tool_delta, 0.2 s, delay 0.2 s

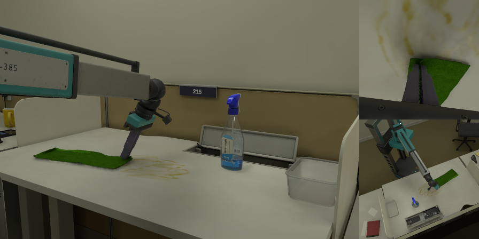R -195 351 1176, -42 90 13, -37 -3 -93, 3. Camera 372, 0 18 98, 100 0 0

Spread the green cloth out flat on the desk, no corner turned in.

R485520470505504496497
